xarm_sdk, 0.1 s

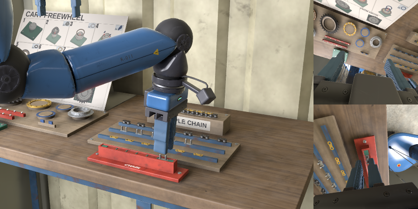R 355 -444 62, 2 8 -100, -99 17 0, 16. L 616 -67 294, 0 0 -100, 0 -100 0, 94. Base. Camera -433 -677 420, 91 29 -31, 30 -95 0
right.set_servo_cartesian([355.0, -443.5, 62.1, -179.7, 4.7, -99.8])
right.set_gripper_position(143)
left.set_servo_cartesian([615.9, -67.3, 293.6, -180.0, 0.0, 0.0])
left.set_gripper_position(850)
base.move(0.0, 0.0, 0.0)

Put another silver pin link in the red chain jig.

right.set_servo_cartesian([395.1, -448.8, 63.4, -179.9, 2.9, -99.5])
left.set_servo_cartesian([616.3, -67.3, 293.4, -180.0, 0.0, 0.0])
base.move(0.1, 0.0, 0.0)
